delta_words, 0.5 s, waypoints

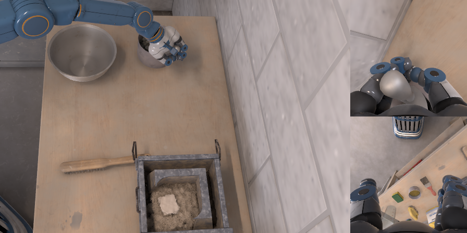R -331 937 233, 0 100 0, 64 0 77, 115, tips 0 -72 116, 15 70 117, -15 70 117. L 137 1134 893, 61 79 1, -61 48 -63, 0, tips 0 5 108, 17 -4 111, -16 -6 111. Camera 2134, 10 86 50, 99 -12 0

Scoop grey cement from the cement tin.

R right 0 L left 3 up 1 near 11 tipaway 6 cw 3 tipleft 3t500504507i499497508m500499508
